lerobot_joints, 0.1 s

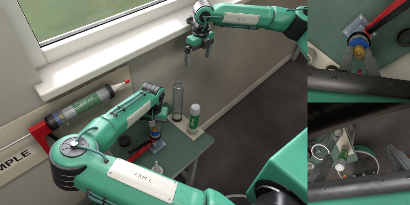R joints 107 27 -92 82 -76 97 -125, 648 -126 319, 0 0 -100, 0 -100 0, 110. L joints 102 38 -111 105 96 -74 -161, 569 167 128, 1 -1 -100, 71 70 0, 22. Torso joints 494. Base. Camera 98 443 844, 60 -36 -71, -55 -83 -5
{"right_j1.pos": 106.8, "right_j2.pos": 27.5, "right_j3.pos": -92.3, "right_j4.pos": 82.3, "right_j5.pos": -76.1, "right_j6.pos": 97.3, "right_j7.pos": -124.6, "right_grip.pos": 100, "left_j1.pos": 102.0, "left_j2.pos": 38.1, "left_j3.pos": -110.9, "left_j4.pos": 105.0, "left_j5.pos": 95.5, "left_j6.pos": -74.2, "left_j7.pos": -160.8, "left_grip.pos": 20, "t1.pos": 493.6, "forward.pos": 0.0, "left.pos": 0.0, "turn_left.pos": 0.0}

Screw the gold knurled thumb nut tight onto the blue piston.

{"right_j1.pos": 106.8, "right_j2.pos": 27.5, "right_j3.pos": -92.3, "right_j4.pos": 82.3, "right_j5.pos": -76.1, "right_j6.pos": 97.3, "right_j7.pos": -124.6, "right_grip.pos": 100, "left_j1.pos": 101.9, "left_j2.pos": 38.3, "left_j3.pos": -110.6, "left_j4.pos": 105.1, "left_j5.pos": 95.5, "left_j6.pos": -74.5, "left_j7.pos": -164.0, "left_grip.pos": 12, "t1.pos": 493.6, "forward.pos": 0.0, "left.pos": 0.0, "turn_left.pos": 0.0}
